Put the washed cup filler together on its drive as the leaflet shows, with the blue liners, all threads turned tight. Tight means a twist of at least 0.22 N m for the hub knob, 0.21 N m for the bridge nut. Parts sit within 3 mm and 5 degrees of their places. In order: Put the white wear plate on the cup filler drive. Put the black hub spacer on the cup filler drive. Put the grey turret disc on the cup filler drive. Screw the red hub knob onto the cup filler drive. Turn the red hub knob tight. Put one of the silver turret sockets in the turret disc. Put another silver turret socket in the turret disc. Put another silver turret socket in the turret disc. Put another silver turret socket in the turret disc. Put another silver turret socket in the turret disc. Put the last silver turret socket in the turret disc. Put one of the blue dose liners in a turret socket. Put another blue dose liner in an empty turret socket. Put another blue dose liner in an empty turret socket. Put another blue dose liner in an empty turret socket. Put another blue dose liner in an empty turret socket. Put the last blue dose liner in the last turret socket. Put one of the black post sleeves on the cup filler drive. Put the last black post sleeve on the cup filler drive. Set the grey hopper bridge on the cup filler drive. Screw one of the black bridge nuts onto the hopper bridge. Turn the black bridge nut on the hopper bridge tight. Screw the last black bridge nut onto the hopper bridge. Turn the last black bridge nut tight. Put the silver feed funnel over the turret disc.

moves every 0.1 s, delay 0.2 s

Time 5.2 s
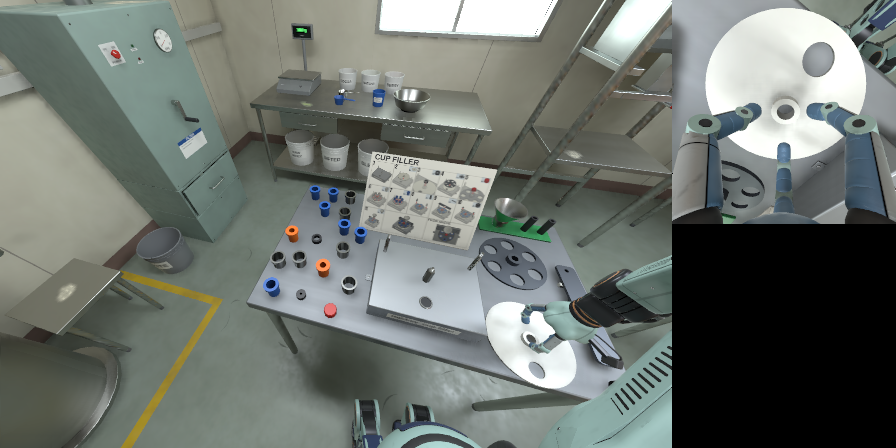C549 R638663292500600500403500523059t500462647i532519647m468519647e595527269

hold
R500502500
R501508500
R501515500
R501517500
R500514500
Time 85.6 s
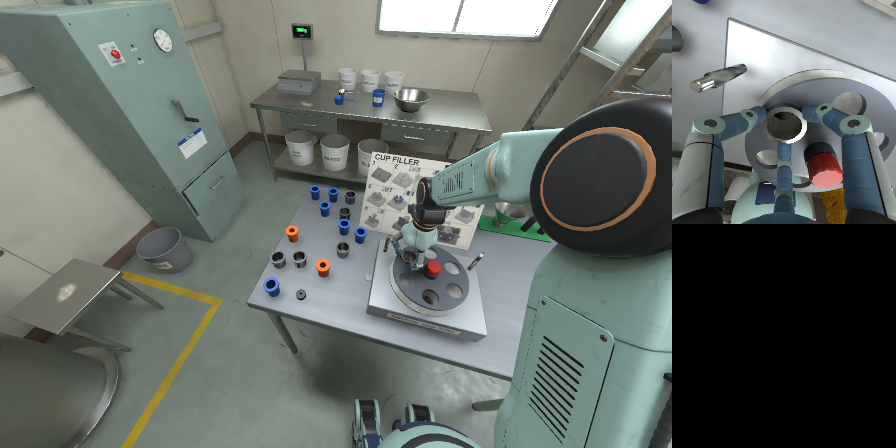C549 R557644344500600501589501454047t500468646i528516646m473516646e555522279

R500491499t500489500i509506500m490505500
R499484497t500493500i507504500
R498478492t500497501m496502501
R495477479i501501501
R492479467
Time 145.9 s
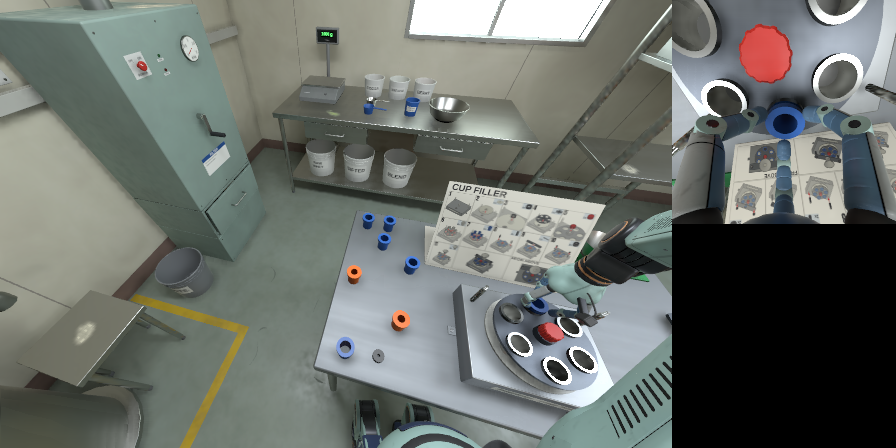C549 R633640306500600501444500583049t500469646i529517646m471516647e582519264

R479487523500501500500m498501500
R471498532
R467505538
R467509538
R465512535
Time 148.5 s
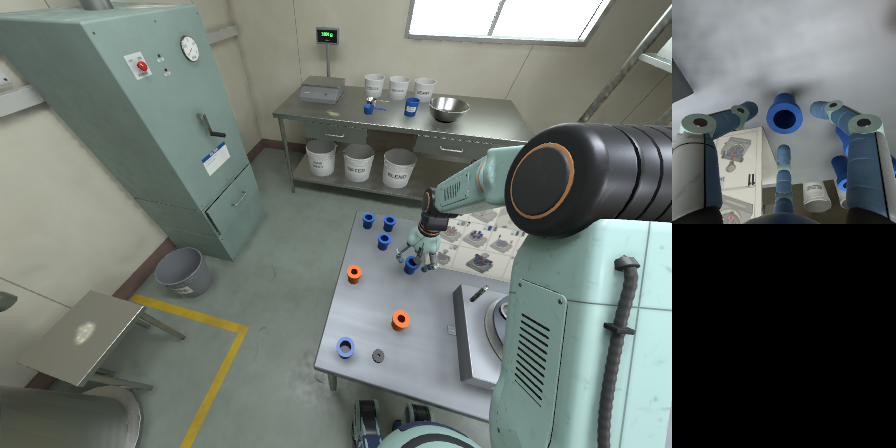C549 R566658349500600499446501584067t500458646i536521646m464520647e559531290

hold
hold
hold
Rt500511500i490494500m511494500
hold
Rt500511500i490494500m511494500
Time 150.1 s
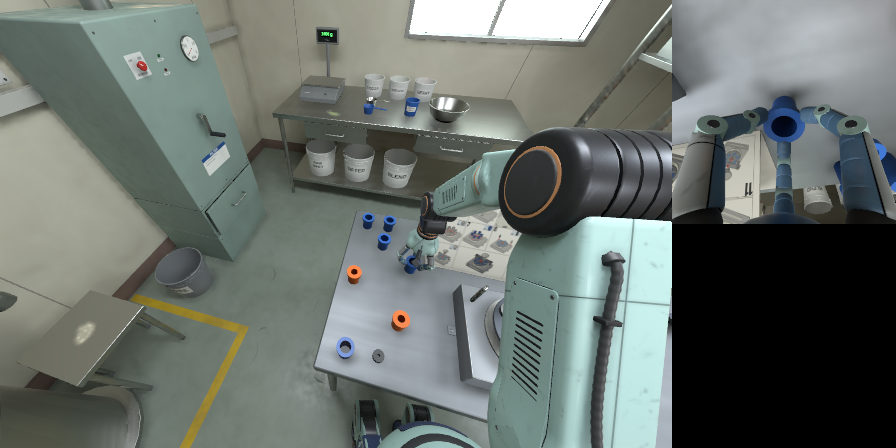C549 R566659349500600500447501585040t500472646i525514646m477513645e559532290

R528463489500504500500
R534464486500505500500
R537466483499505500500
R536467479499505500500
R534467475500506500500
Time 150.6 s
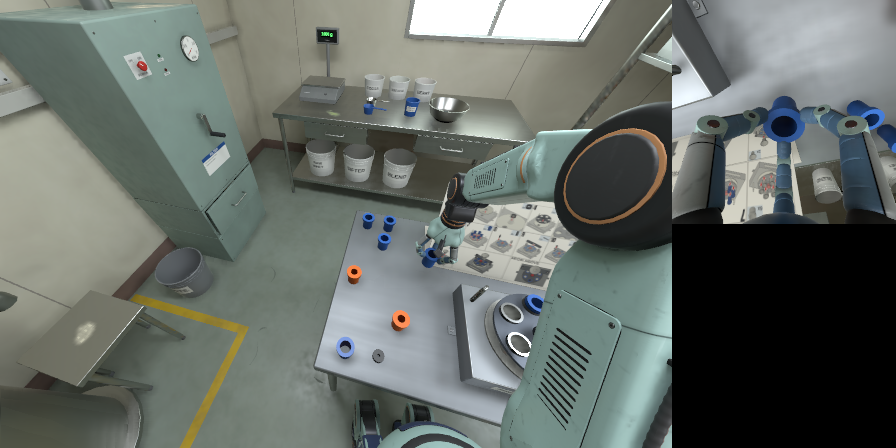C549 R578641345500600500453500588040t500472646i525514646m477513645e562523279

R530469470500506499500
R528471466499505499500
R526473463499505500500
R524475461499505500500
R525482459499505499500
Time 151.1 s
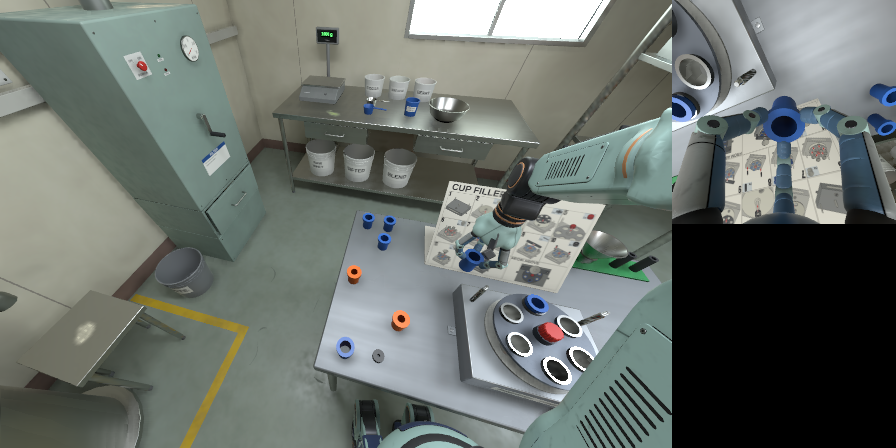C549 R595624330500600500462500593040t500472646i525514646m476513645e564514263

R527492457499505499500
R525507460499505500500
R522522468499505500500
R518529478499504500500
R512526487499503499500
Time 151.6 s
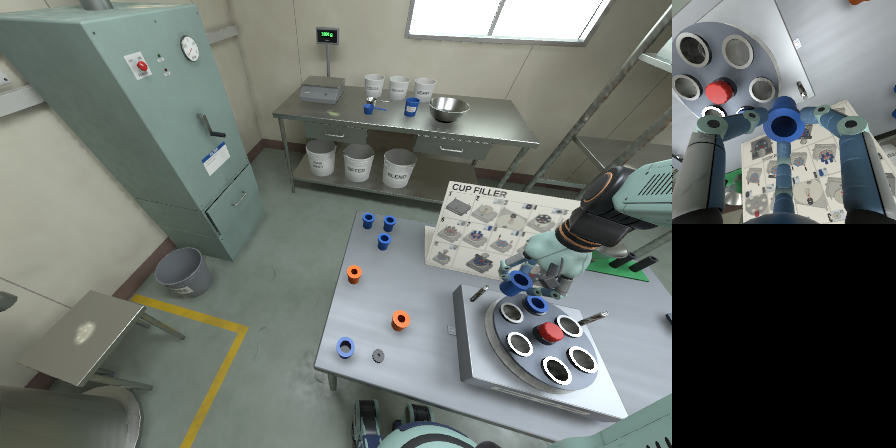C548 R609617308500600501471499596040t500472646i525514646m476513645e562509250

R506517493499502499500
hold
hold
hold
R500500500
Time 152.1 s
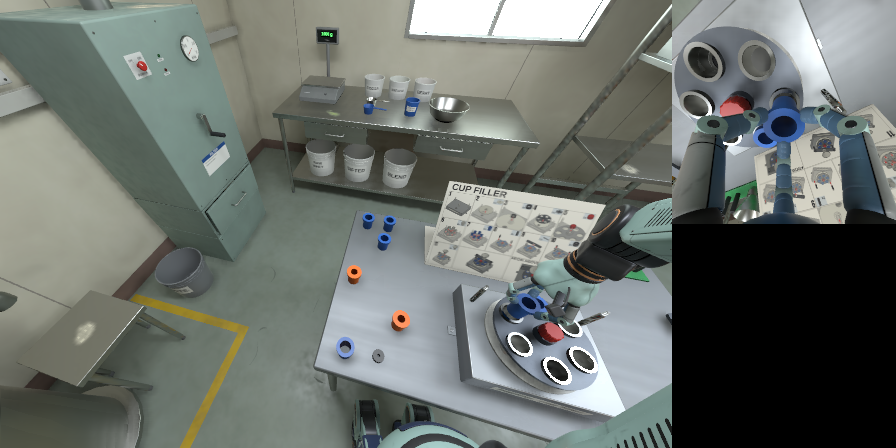C549 R614628301500600499476501597040t500472646i525514646m476513645e566510253

R500501500
R500502501
R500504502499500501500
R501506502
R501507501
R500508500
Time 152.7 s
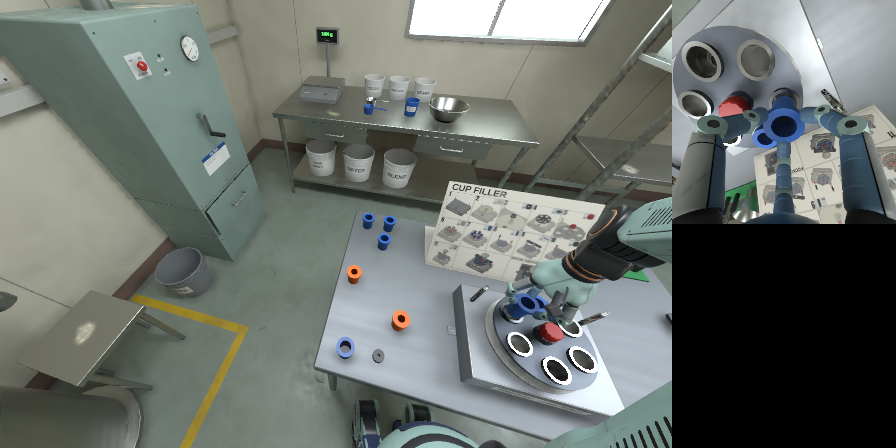C549 R614629301499600498476501597040t500472646i525514646m476513645e568511255

R499510499
R500513500
R500515500
R500516500
R500515500t500524489i472482483
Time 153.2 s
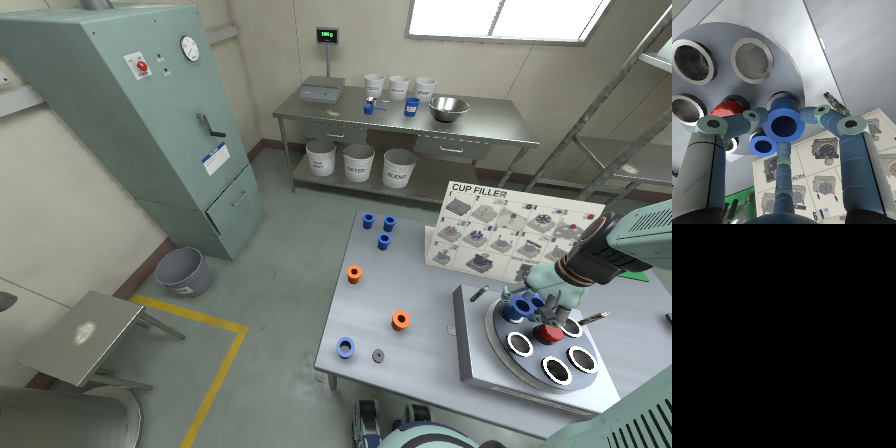C549 R615634301499600498476501597040t500472646i525514646m476513645e569512257

R500512500
R500509500
R500504500
hold
hold
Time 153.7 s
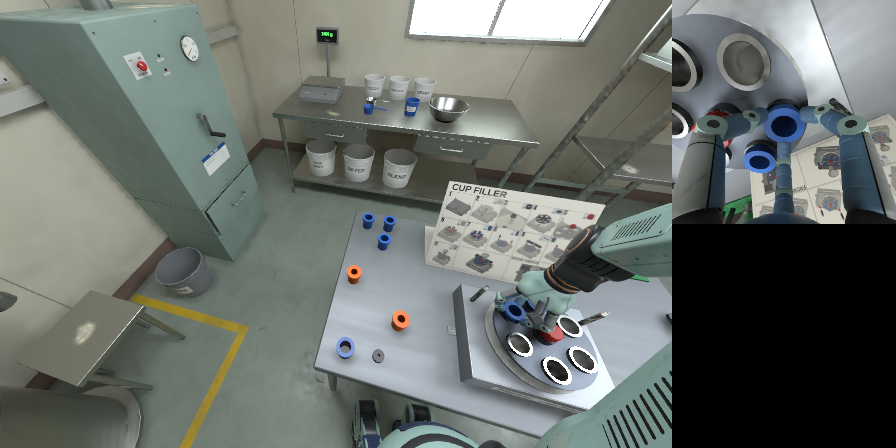C549 R615642301499600498476501597040t500472646i525514646m477513645e573514260

Rt500515494i481489492m518490492
R500499500t500503499i497498499m503498499
Rt500498500i501501500m499501500
R500498500t500496500i503502500m497502500
R500494500t500492500i506504500m493504500
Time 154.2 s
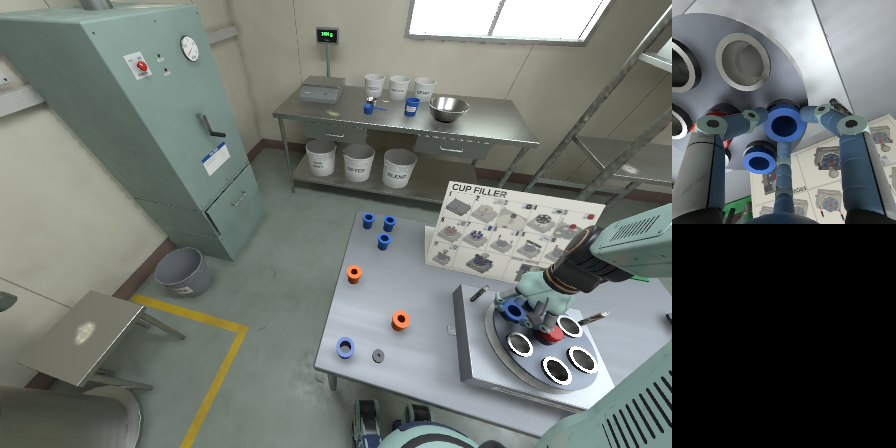C549 R614642301499600498476501597043t500470646i527515646m475514646e572514260

R499489500t500488500i510506500m488506500
R497481501t500492500i507505500m491505500
R492476505
R479479513t500500501m499501501
R466487521t500500501
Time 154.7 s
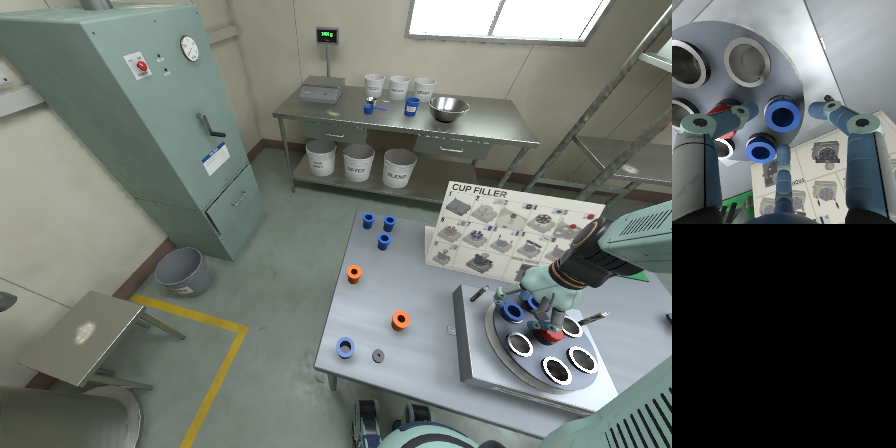C549 R614635302500600499476501597066t500459646i535520646m465520646e570513258

R459499524
R457508526
R458513528501499500500
R461514530
R462515532
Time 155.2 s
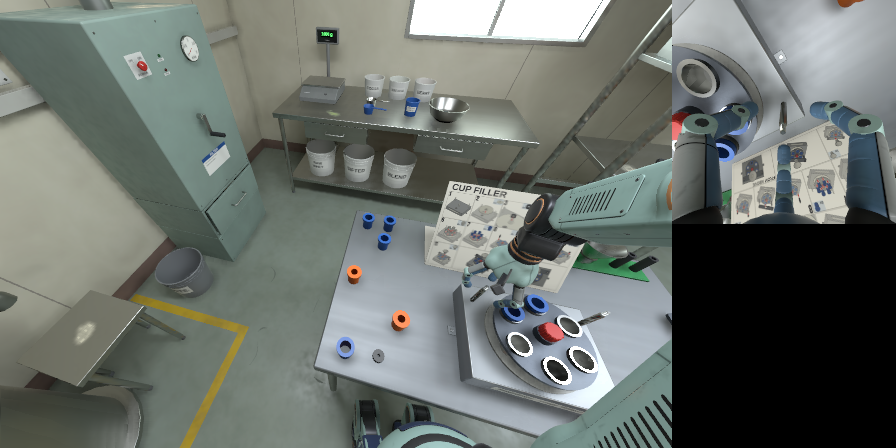C549 R594633314500600498476502597067t500459647i536521646m464521647e563511257

R464514534
R465514536
R467514538
R470513540501499501500
R472512542
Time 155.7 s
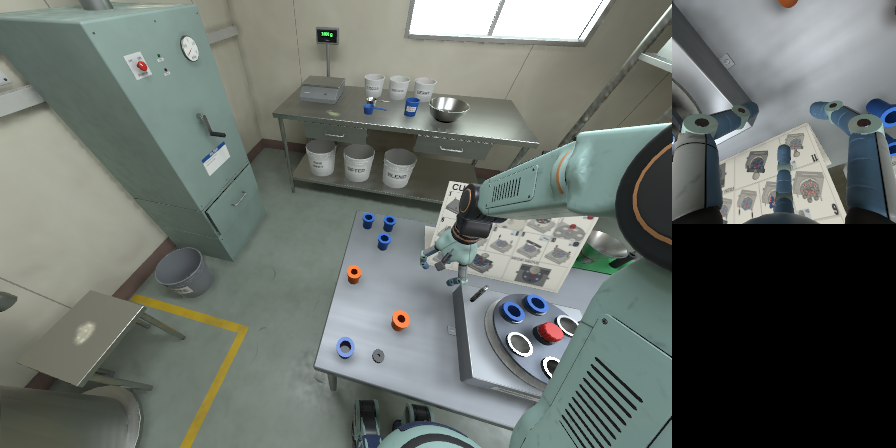C549 R573641334501600498475502597067t500459647i536521646m464521647e560518272

R473512542
R473513542
R472513543
R473513542
R473514539501499500500
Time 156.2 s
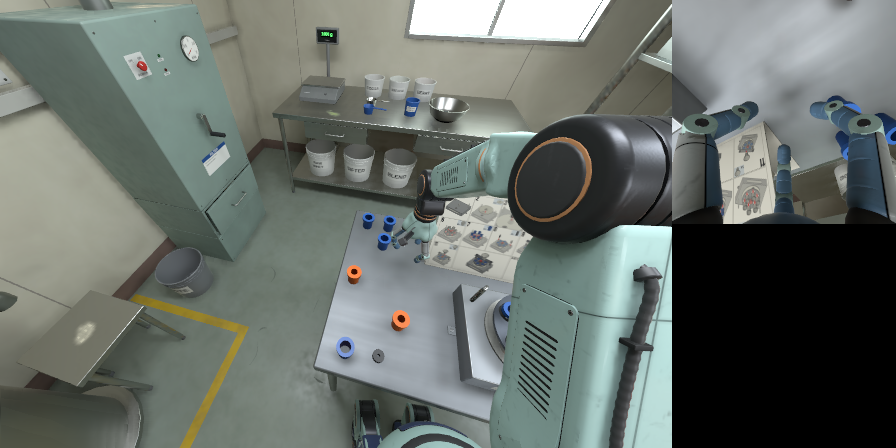C549 R559647355500600499474502597067t500459647i536521646m464521647e556527286

R475514535
R480512526
R486509518
R493505509
hold
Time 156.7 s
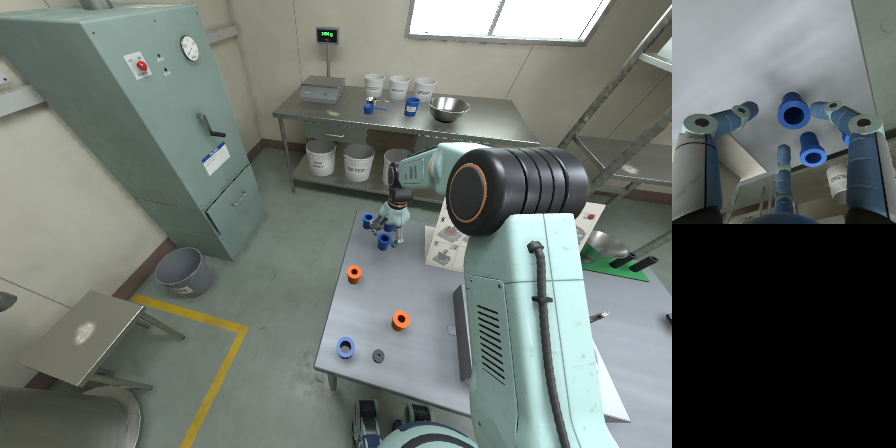C549 R546654372501600499473501596067t500459647i536521646m464521647e550542299

hold
hold
R501504501
R501509502
R501513503
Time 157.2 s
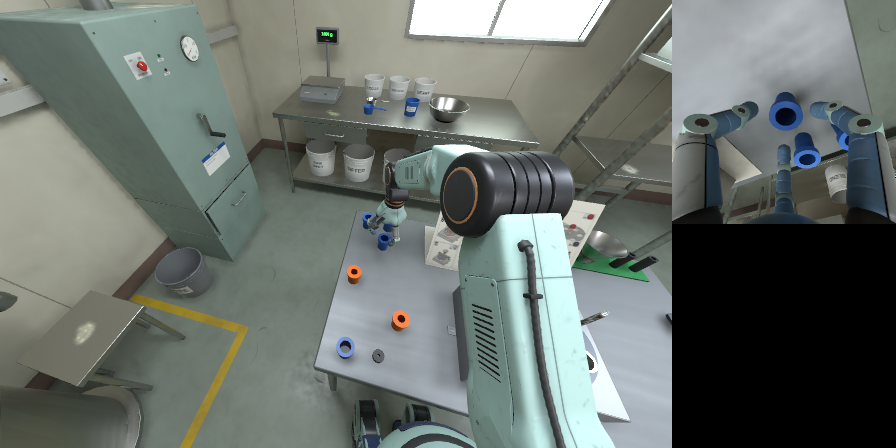C549 R545655374500600499473501596067t500459647i536521646m464521647e549544301

R501514502
R500512501
R500508500
R500504500
hold
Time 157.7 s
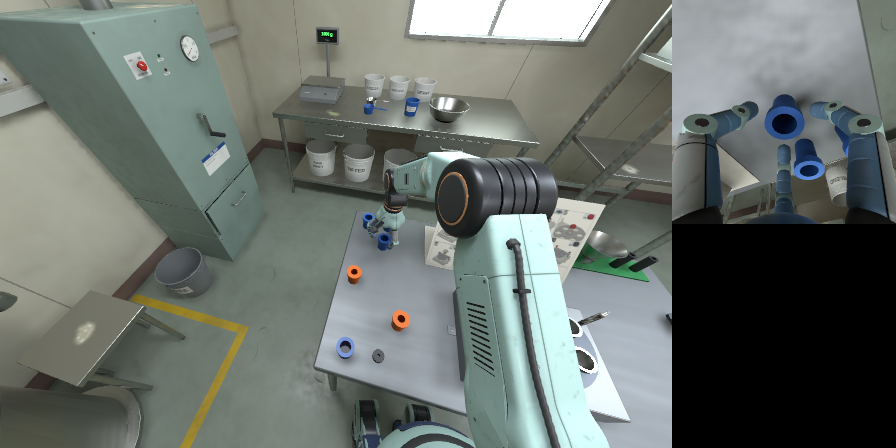C549 R546661375500600499473501596067t500459647i536521646m464521647e550548303

hold
Rt500506500i495497501m506497500
Rt500512500i490494501m511494500
Rt500513500i490494500m511493500
Rt500511500i489494500m510494500
Rt500507498i491495497m509495497
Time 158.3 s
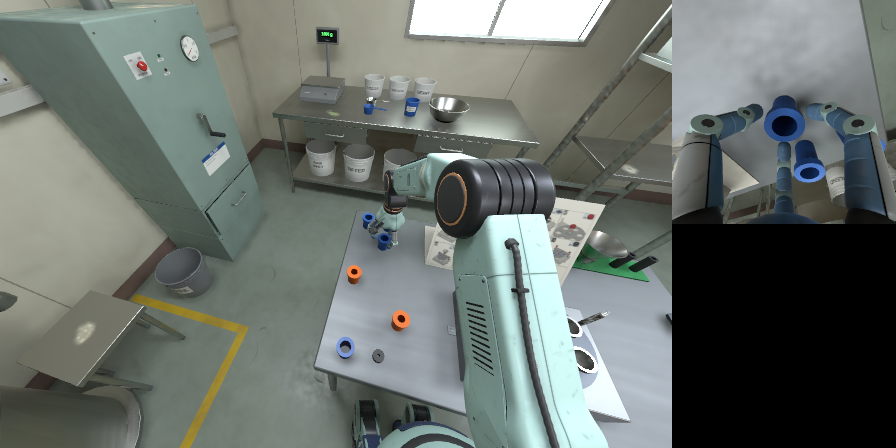C549 R546661375500600499473501596047t500469647i528517647m473516647e550548304

Rt500515493i480488490m520488490
R500500500t500524488i470482482m530482481
R500494500t500525488i470482482m531483481
R502487498
R511482490
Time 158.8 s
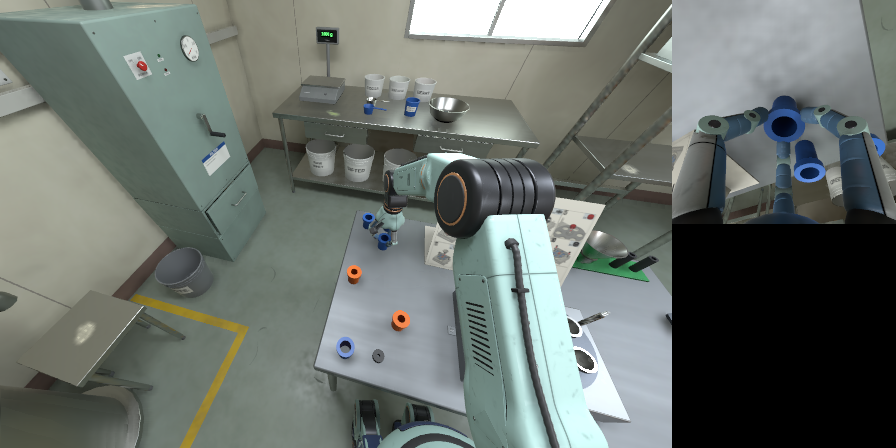C549 R546661375500600499473501596041t500472646i525515646m475513646e550548303

R522480482
R531480475
R536482470
R538483469
R539483468
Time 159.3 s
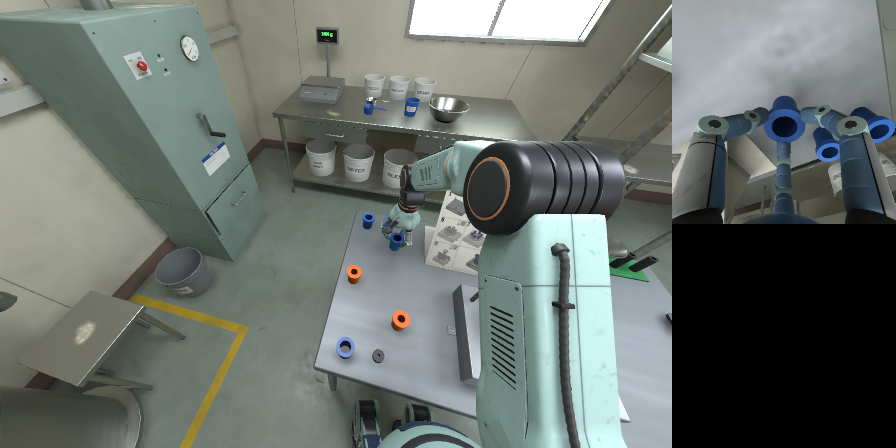C549 R556651366500600500474500596040t500472646i525515646m476514646e554538297

R540484468
R539484468
R539483469
R539483469
R539484469499499500500
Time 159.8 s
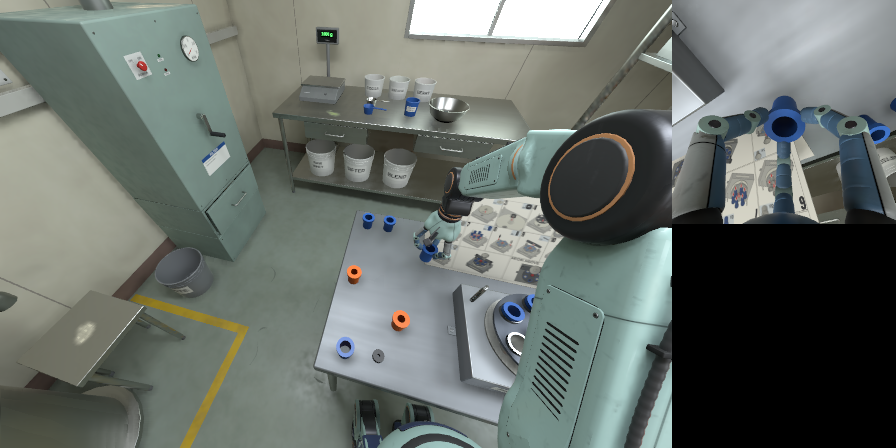C549 R577642349500600500473500596040t500472646i525515646m476514646e562526283

R539484469
R538483468
R539483468
R539484468
R539484469
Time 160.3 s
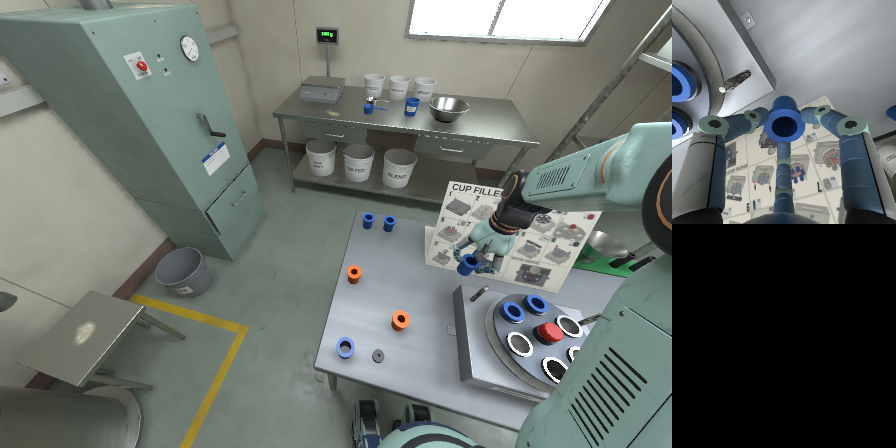C549 R601632330499600500473500596040t500472646i525515646m476514646e568517268

R539483469i471481483
R538484469
R539484469
R539485469
R540489468
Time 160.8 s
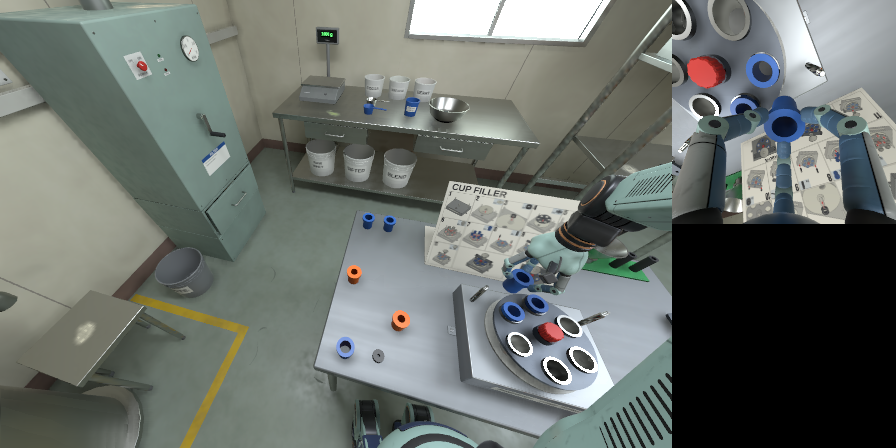C549 R622623312499600500473500596040t500472646i525515646m476514646e571513259

R540496468
R538506470
R533515474
R523518482500499499500
R514516489
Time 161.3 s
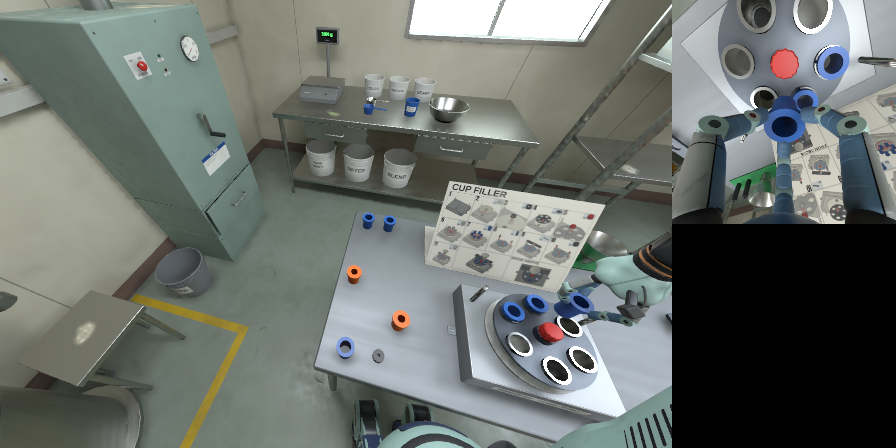C549 R640623297499600500473500596040t500472646i525515646m476514646e577514256

R506509495
hold
hold
R500500500
hold
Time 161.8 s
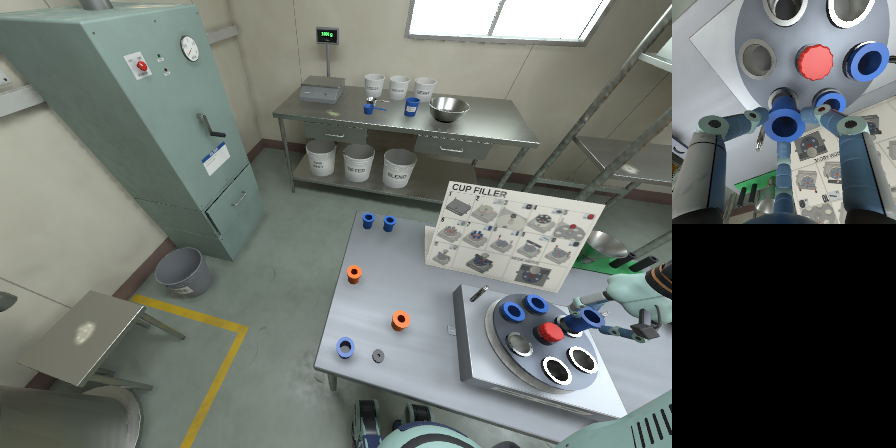C549 R646628293500600500472500596040t500472646i525515646m476514646e582516257

R500501500
R501503500499500499500
R501505500
R501507500
R500508500
R500509500
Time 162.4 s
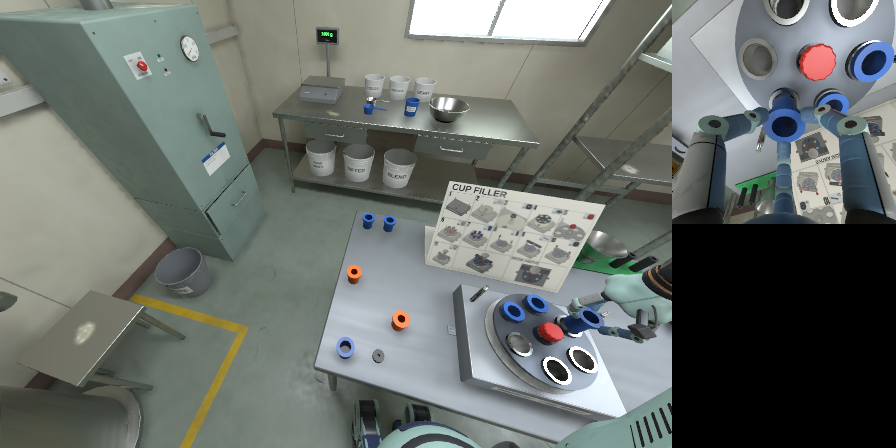C549 R646629293501600499472501596040t500472646i525515646m476514646e583516257

R500511500
R500515500
R500516500
R500516500
R499514500
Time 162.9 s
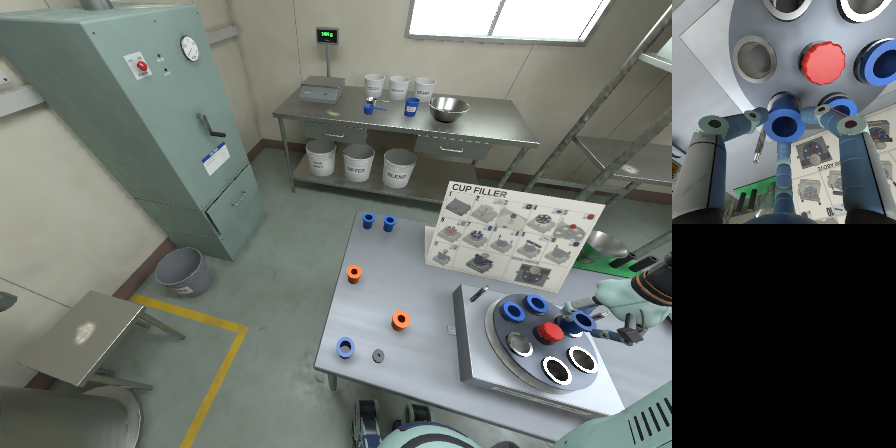C549 R646635293501600499472501596040t500472646i525515646m476514646e585518259

R500510500
R500507500
hold
hold
hold
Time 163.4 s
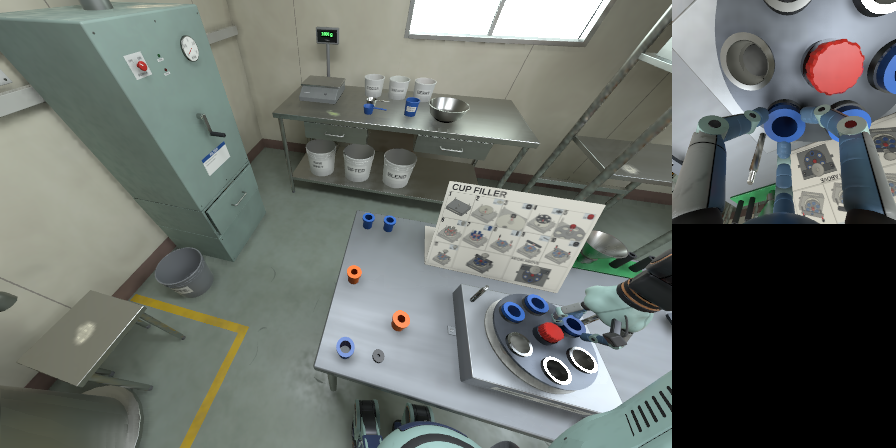C549 R646642293501600499472501596040t500472646i525515646m476514646e588520261

R500499500t500513495i484490493m517491493
Rt500499500i499500500m501500500
R500498500t500498500i502501500m498501500
R500497500t500496500i503502500m497502500
R500494500t500490500i508505500m491505500
R499490500t500488500i510505500m489506500
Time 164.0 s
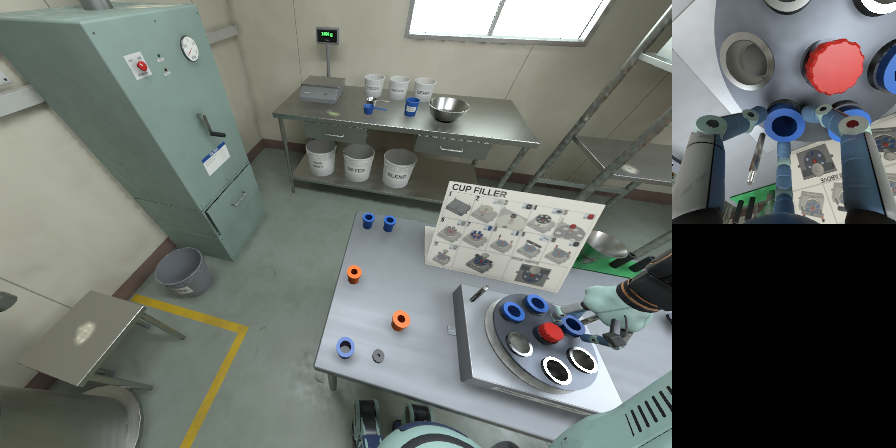C549 R646641293501600499472501596047t500469646i528516646m473515647e588520261

R493482501t500492500i507504500m492504500
R484476502m497502500
R469478504
R455485506
R449492508
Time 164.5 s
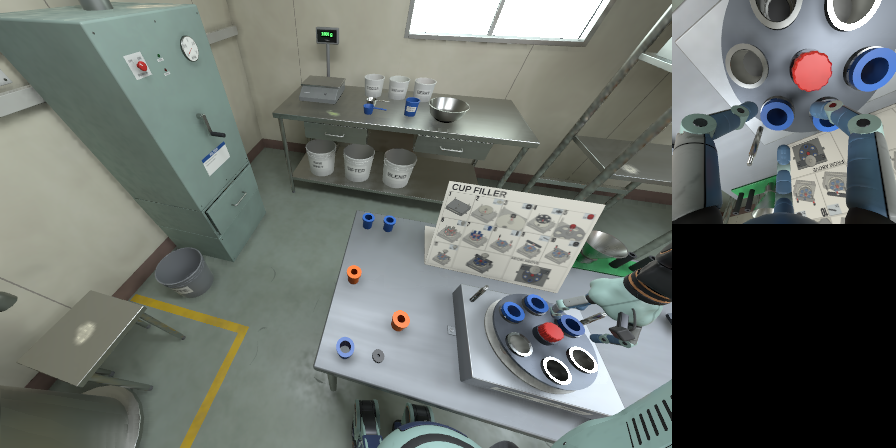C549 R639632294501600499472501596067t500458646i536521647m464521647e579515257

R447496508
R448499507
R447501508
R447501508
R447500508501501501500
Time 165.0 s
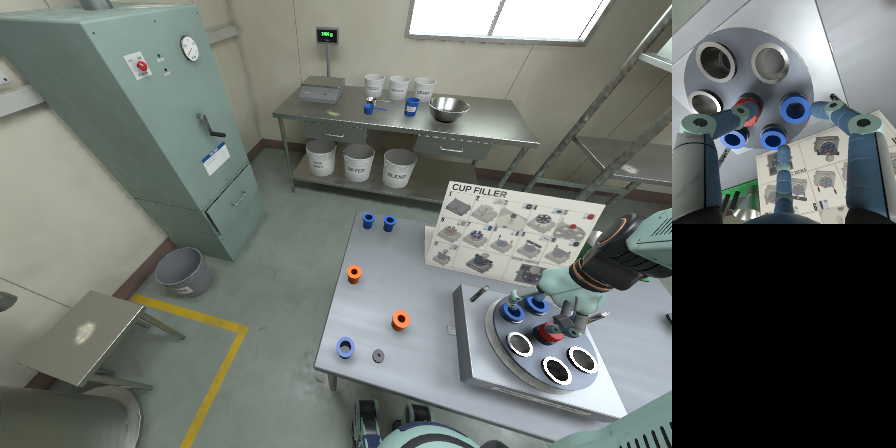C549 R613629298502600499472501596067t500458646i536521647m464521647e566510252

R447500506
R446500504
R446500502500500502500
R446501500
R446501497
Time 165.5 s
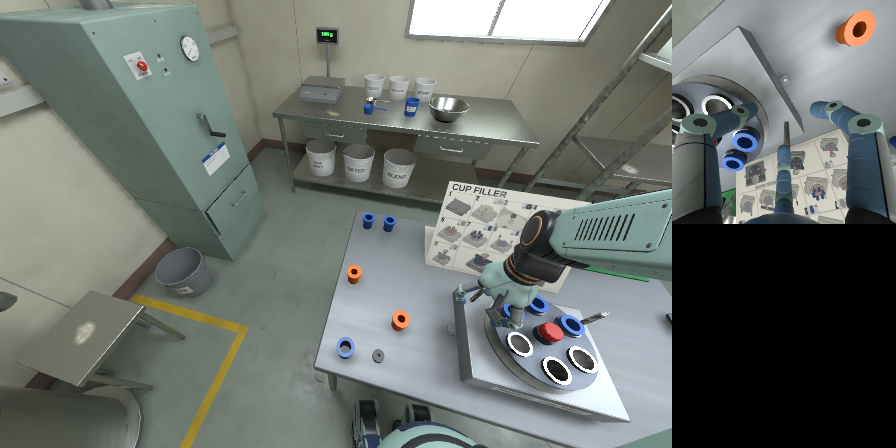C549 R582629301502600500473501596067t500458646i536521647m464521647e555507243

R447500494
R447500490
R448500488
R448500486
R448501486
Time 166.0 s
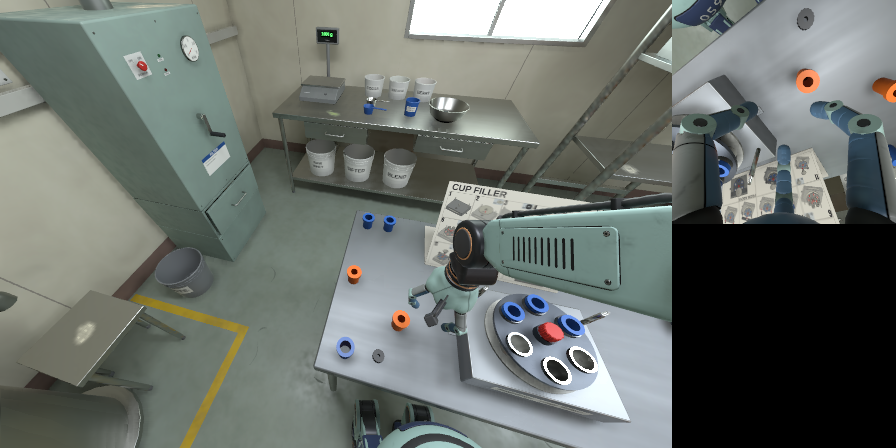C549 R553629297502600500473501596067t500458646i536521647m464521647e554505235

R448501486
R448501486
R448504486500501502500
R450510486
R455522488
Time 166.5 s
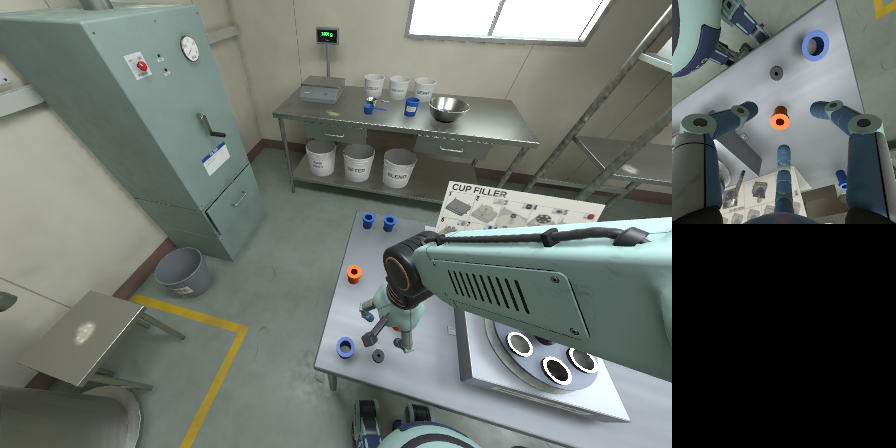C549 R528630290502600500473500596067t500458646i536521647m464521647e555505234

R462532491
R473540494
R484543496
R493537498
R497526499
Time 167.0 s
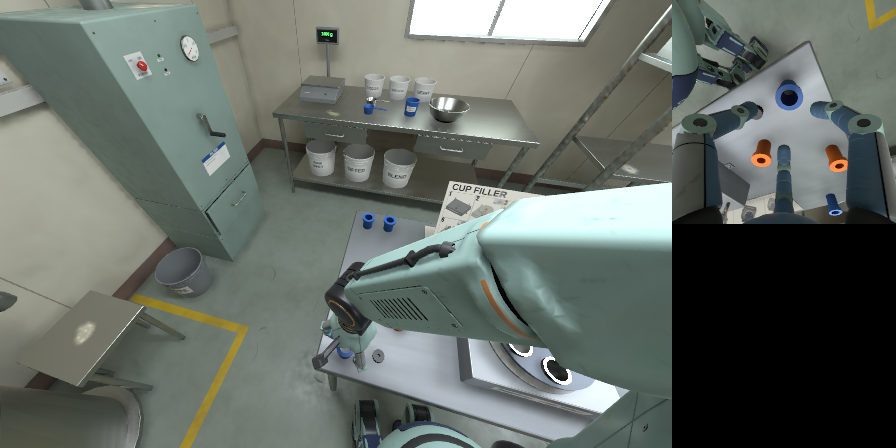C549 R508647285501600500473500596067t500458646i536521647m464521647e541510254

R499514500
hold
hold
hold
R500507501
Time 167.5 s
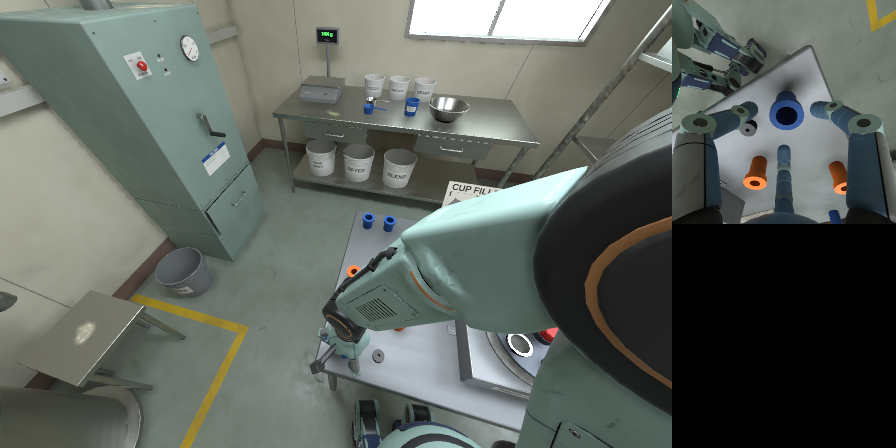C549 R507654285500600500473500596067t500458646i536521647m464521647e536513260

R499515503
R499516503
R499513501
R500507500
hold
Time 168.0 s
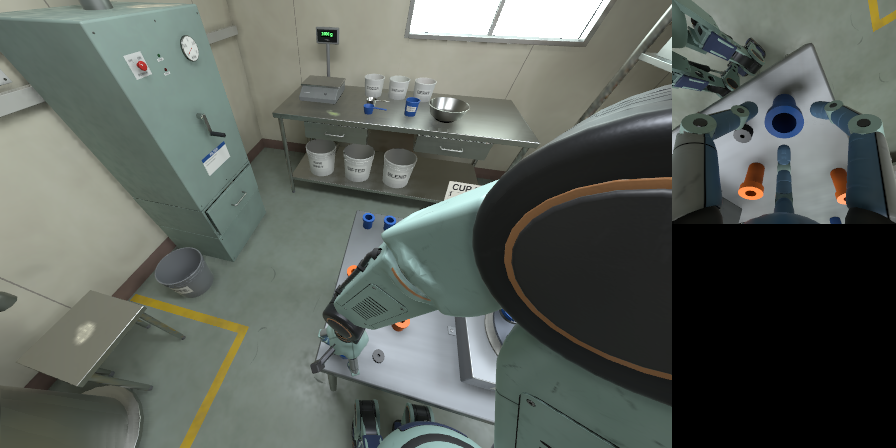C549 R506660286500600500473500596067t500458646i536521647m464521647e532516265

R500500500
hold
Rt500505500i495497500m505497500
Rt500512500i490494500m511494500
Ri490494500m511494500
Rt500511500i490494500m510494500
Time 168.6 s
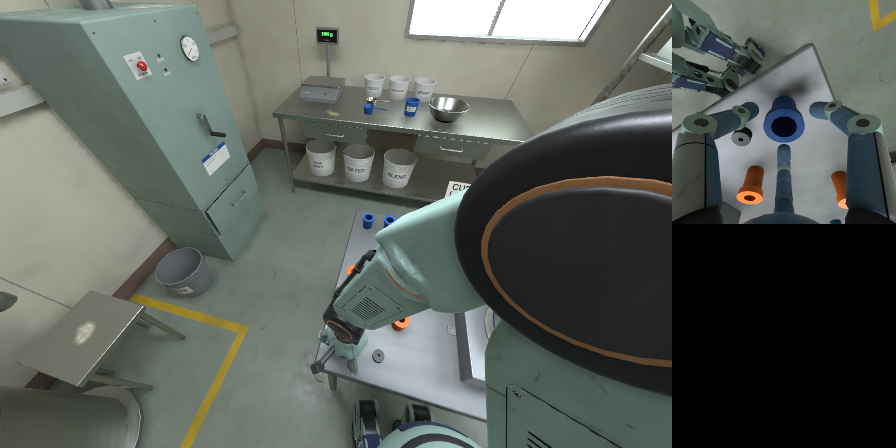C549 R506661286500600500474500596062t500461646i534520647m466519647e532517266

Rt500503500i496497499m505497499
Rt500512496i485491494m516491493
Rt500521491i474485486m527484485
Rt500525488i469483482m531482481
R500499500m530483482
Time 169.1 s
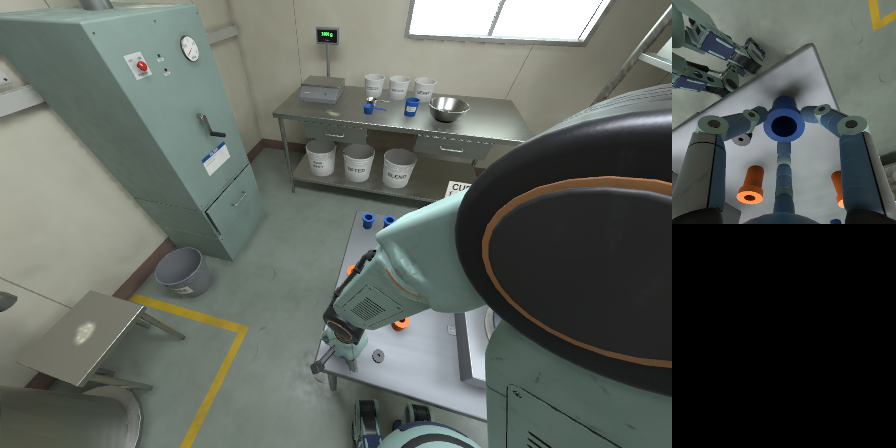C549 R506661286500600500473500596041t500471646i525514646m476514646e532517266

R501494500i471483483
R503487501t500523489
R511480502
R520476504
R532477507
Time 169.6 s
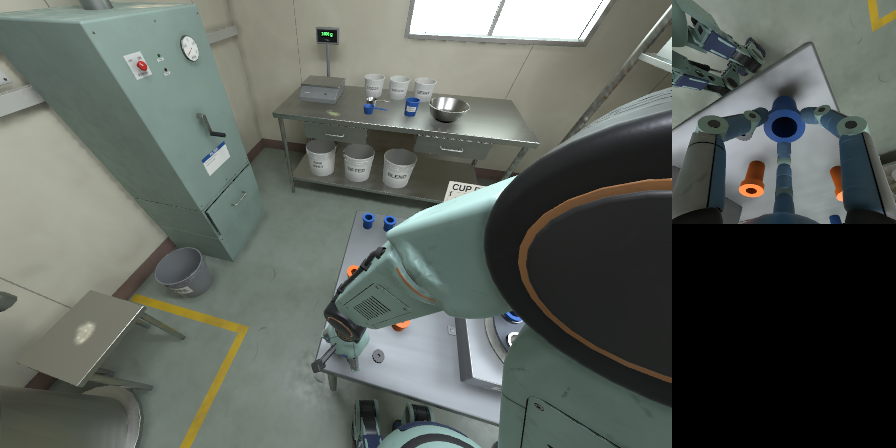C549 R508657286500600500473500596040t500472645i525515646m476514646e534515263

R542479509
R547483510
R548485510500499499500
R549486510
R549487509
